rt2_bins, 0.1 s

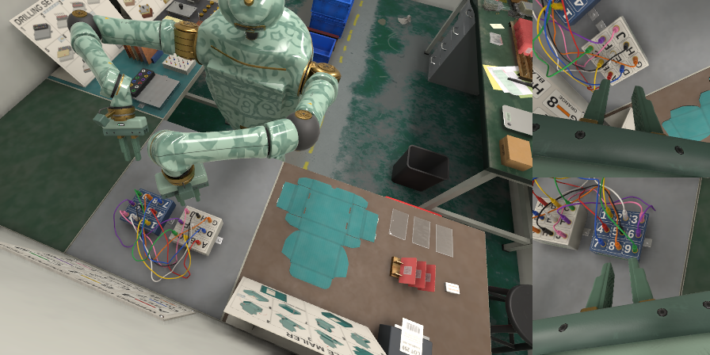R 519 -228 197, 56 25 -79, 41 -91 0, 21. L 591 21 243, 11 1 -99, -69 72 -7, 30. Base. Camera 762 269 875, -44 -11 -89, -36 93 6

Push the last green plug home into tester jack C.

0 128 128 128 128 128 128 207 124 131 125 131 119 109 186 128 128 128
